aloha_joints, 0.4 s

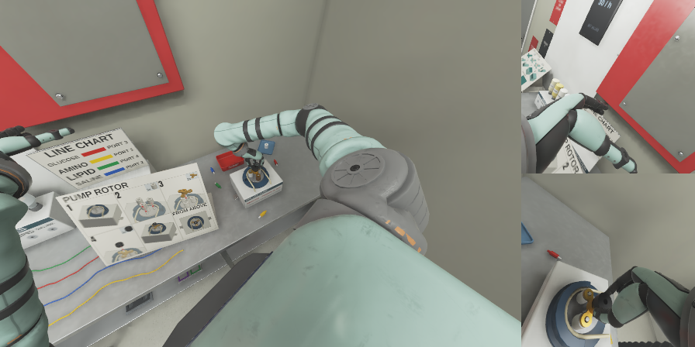R joints 52 56 -70 83 124 -137 -135, 402 -380 159, 0 1 -100, -72 -69 0, 12, tips 13 22 104, 12 57 105, 5 38 53. L joints 43 14 -21 126 32 -104 147, 507 45 522, 62 -75 -22, -76 -65 8, 81, tips 13 10 103, 18 -89 104, 3 -89 105. Torso joints 449. Base. Head -45 52. Camera 47 -56 725, 44 -44 -79, -71 -71 0
[0.747, 0.243, -0.358, 2.192, 0.560, -1.808, 2.568, 1.00, 0.013, 0.010, 0.103, 0.018, -0.089, 0.104, 0.003, -0.089, 0.105, 0.914, 0.979, -1.217, 1.442, 2.165, -2.396, -2.348, 0.15, 0.013, 0.022, 0.104, 0.012, 0.057, 0.105, 0.005, 0.038, 0.053, 0.449, 0.000, 0.000, 0.000, -0.784, 0.903]

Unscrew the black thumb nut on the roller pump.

[0.746, 0.244, -0.357, 2.193, 0.561, -1.807, 2.567, 1.00, 0.013, 0.010, 0.103, 0.018, -0.089, 0.104, 0.003, -0.089, 0.105, 0.929, 0.975, -1.231, 1.420, 2.198, -2.389, -2.304, 0.00, 0.013, 0.026, 0.103, 0.013, 0.052, 0.104, 0.005, 0.037, 0.053, 0.449, 0.000, 0.000, 0.000, -0.782, 0.901]
